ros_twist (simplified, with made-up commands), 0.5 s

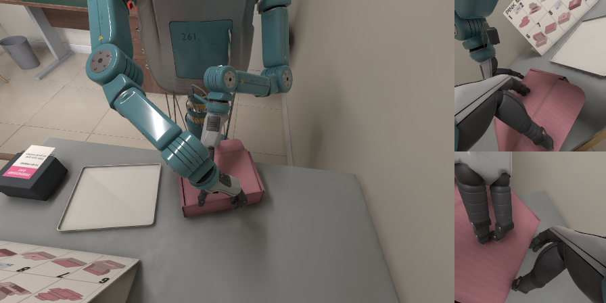R 612 -46 813, 5 -20 -98, 13 97 -19, 74, tips 14 1 124, 21 89 126, 4 90 125. L 467 -41 833, 1 0 -100, -94 34 0, 96, tips 15 12 123, 21 -105 124, 4 -106 125. Base. Camera 854 -110 1333, -61 19 -77, 24 97 5

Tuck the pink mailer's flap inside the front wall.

right_twist: {linear: {x: 0.000, y: 0.000, z: 0.000}, angular: {x: 0.00, y: 0.00, z: 0.00}}
right_gripper: {position: 0.057}
right_thumb: {thumb_x: 0.000, thumb_y: 0.004, thumb_z: -0.002}
right_index: {index_x: 0.002, index_y: -0.001, index_z: 0.000}
right_middle: {middle_x: 0.000, middle_y: -0.002, middle_z: 0.000}
left_twist: {linear: {x: 0.013, y: 0.001, z: 0.004}, angular: {x: 0.00, y: -0.34, z: 0.00}}
left_gripper: {position: 0.096}
left_thumb: {thumb_x: 0.000, thumb_y: 0.000, thumb_z: 0.000}
left_index: {index_x: 0.000, index_y: 0.000, index_z: 0.000}
left_middle: {middle_x: 0.000, middle_y: 0.000, middle_z: 0.000}
cmd_vel: {linear: {x: 0.000, y: 0.000}, angular: {z: 0.000}}
